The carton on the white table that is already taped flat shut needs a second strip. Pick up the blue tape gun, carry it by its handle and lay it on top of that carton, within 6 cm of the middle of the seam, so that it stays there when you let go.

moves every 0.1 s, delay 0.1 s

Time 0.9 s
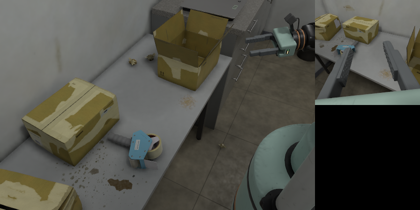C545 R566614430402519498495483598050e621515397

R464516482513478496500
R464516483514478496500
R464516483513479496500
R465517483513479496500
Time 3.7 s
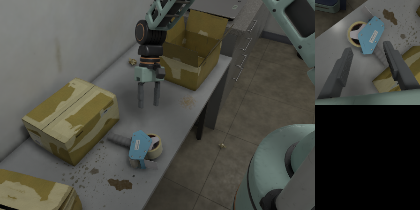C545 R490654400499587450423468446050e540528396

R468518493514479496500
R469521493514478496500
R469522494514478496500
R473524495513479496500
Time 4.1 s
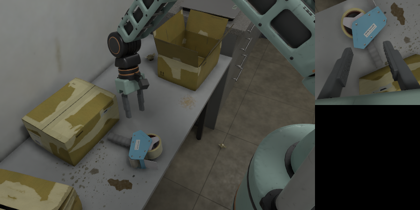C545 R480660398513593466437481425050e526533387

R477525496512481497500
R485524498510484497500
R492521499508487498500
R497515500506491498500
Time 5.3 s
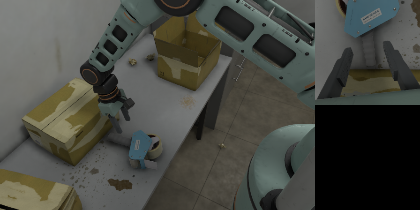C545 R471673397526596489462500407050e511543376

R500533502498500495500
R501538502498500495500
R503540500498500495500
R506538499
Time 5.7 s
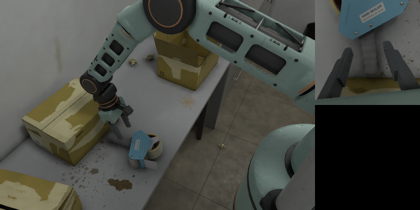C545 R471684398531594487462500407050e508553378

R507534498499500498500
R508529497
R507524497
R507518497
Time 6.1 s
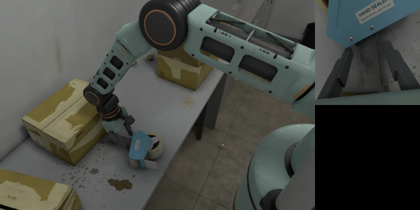C545 R473695397533593486462500407050e506564379

R505513498
hold
hold
hold
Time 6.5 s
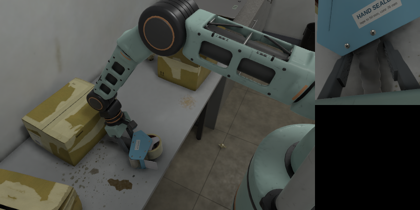C545 R474699397533593486462500407050e505567379

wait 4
R501500499
hold
hold
hold
R501499500500500500460
R501499500500500500460
R501499500500500500460
R500499500
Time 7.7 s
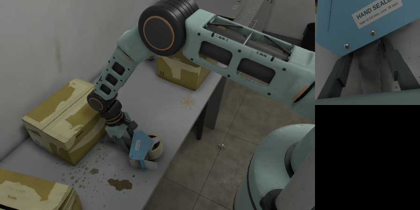C545 R475699396533593486462500407050e505567379

R500500500500500500461
hold
R500498500
R500493500
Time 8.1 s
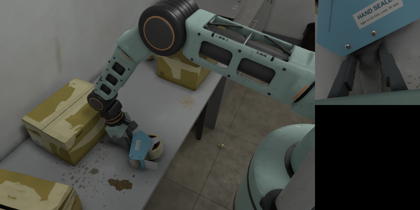C545 R475699396533593486462500407033e505567380

R500487500
R500477500
R499469500
R498458500500499500500
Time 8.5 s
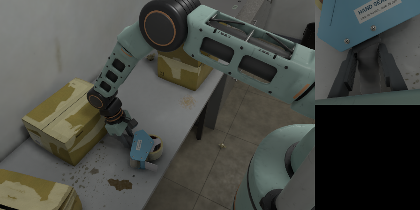C545 R475695396533594486462500407032e506564379

R498450500500497499500
R497442501500495499500
R497438501500493499500
R497438501500492499500
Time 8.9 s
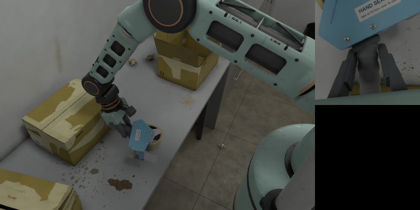C545 R474680397533594488466500406032e508553378

R496442501500492500500
R496451501499494500500
R497461501499495500500
R499475501
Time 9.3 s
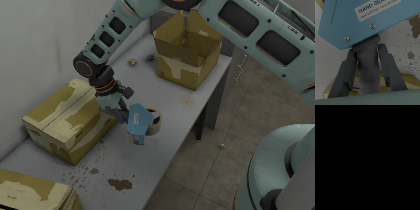C545 R473662397534594491473500404032e512540374

hold
hold
R500498500500500499500
hold
R500499499
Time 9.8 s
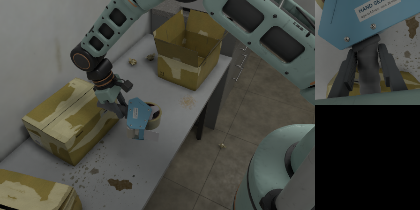C545 R472658397534594491475500403032e514536374

R499498500500498499500
R497497501500495499500
R493495502499490498500
R489493503499485498500
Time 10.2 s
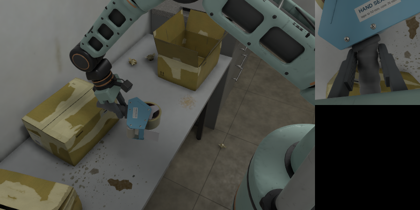C545 R472657397535593492477500403032e514536373

R485492504499481497500
R483491504500478497500
R482491505500476497500
R481492505500476497500
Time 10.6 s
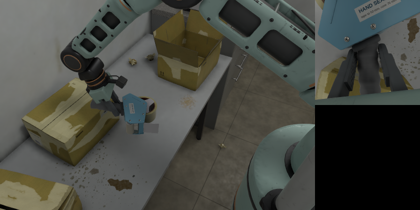C545 R468655399538592498496499400032e511539372

R481493506500476497500
R480493506501476497500
R480493506501475497500
R480494506501475497500
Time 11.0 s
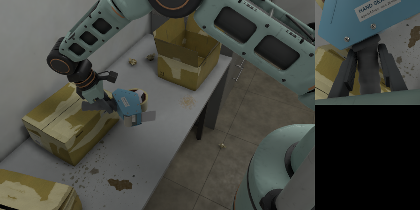C545 R461654401540591509523499403032e508542370

R479495506501475497500
R478496506501476498500
R479496506501476498500
R478496506502476498500
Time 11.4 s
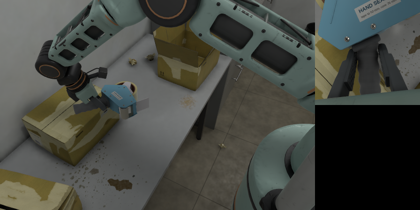C545 R455652403538590521549499413032e506544367

R478497505502475498500
R477498505502475498500
R478498505502476498500
R477499506502476498500
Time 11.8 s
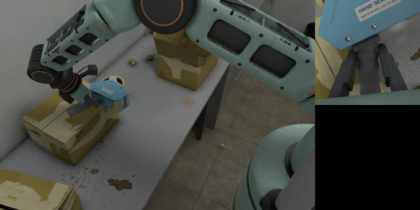C545 R447652405532589532572499430032e504546364

R476499505503476498500
R476500505503475498500
R477500505503475499500
R477500505503475499500
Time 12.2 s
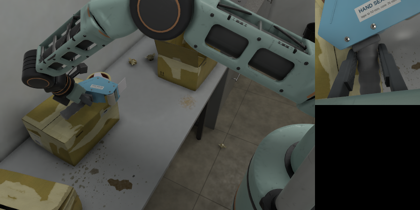C545 R440652407524588542588499452032e502548362

R477500505502476500500
R476500504502476500500
R477501503501477500500
R478502503501478500500
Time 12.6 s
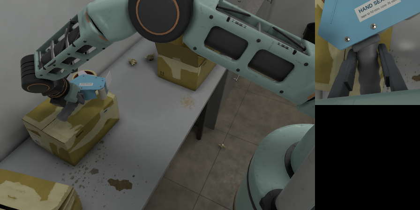C545 R432653408512587549598499478032e502549362

R480503502501479500500
R482505502500481500500
R485506501500482500500
R487506501500484500500
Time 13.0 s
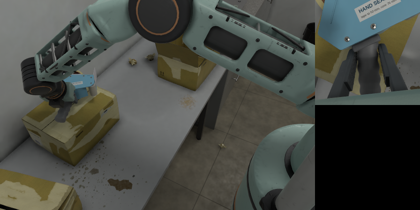C545 R425654409500586550600499503032e502549363

R489509501501487500500
R490512500501491500500
R491516500501494500500
R493518500
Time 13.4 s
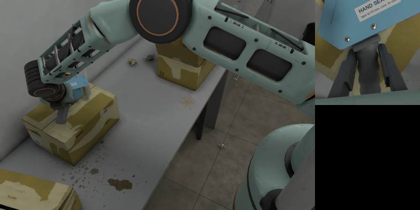C545 R421657410492587549598499519032e502551364

R495516500
R497513500
R498509500501500501500
hold
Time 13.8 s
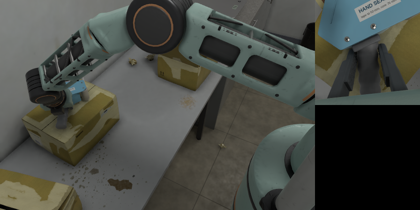C545 R419663410491587549598498521032e500557364

hold
hold
hold
hold
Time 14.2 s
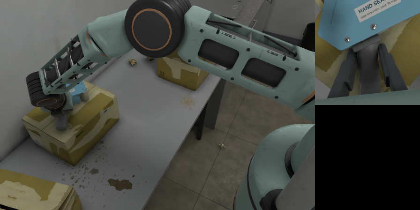C545 R419665410490586550598499521032e500558364

R500500501500500500520
hold
hold
hold
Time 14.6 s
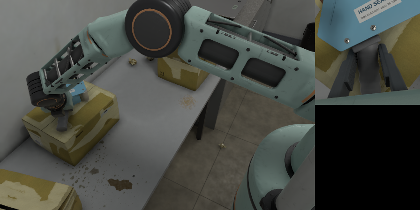C545 R419665410490586550598499521036e500558364

hold
R501499499
R501498499
R501493496
R502486492
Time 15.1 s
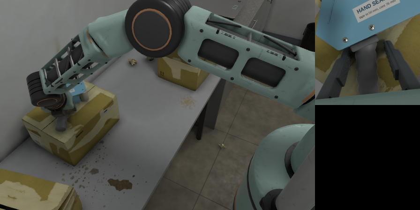C545 R419665410490586550598499521052e500558364

R503476487
R504467483
R504457482501500501500
R504451482502501501500
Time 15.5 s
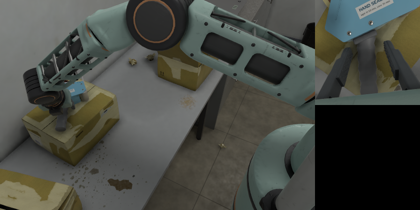C545 R419659407490586550598499521052e501552362

R503450484
R503452487502501500500
R502460491502501500500
R502468494
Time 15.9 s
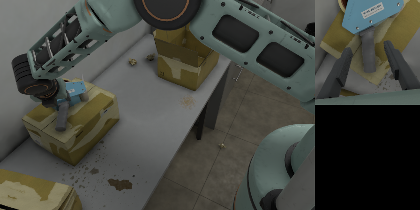C545 R420643401489585552598500521052e505540358

R501481496
R501490498
hold
hold
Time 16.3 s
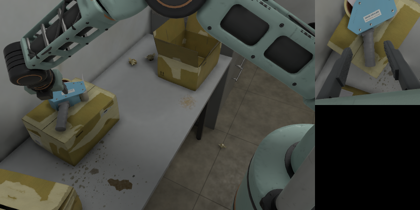C545 R421635400490584553598500520052e507535357

hold
hold
hold
hold
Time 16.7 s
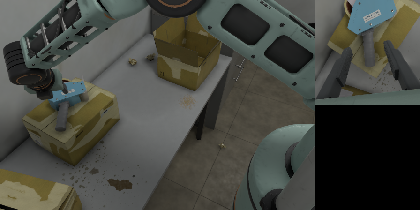C545 R421635400490584553598499520052e507535357

hold
hold
hold
hold
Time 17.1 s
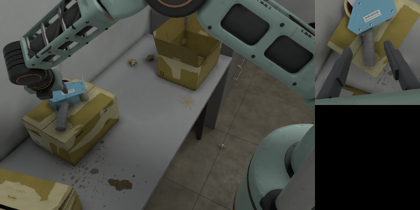C545 R421635400490584553598499520052e507535356

done
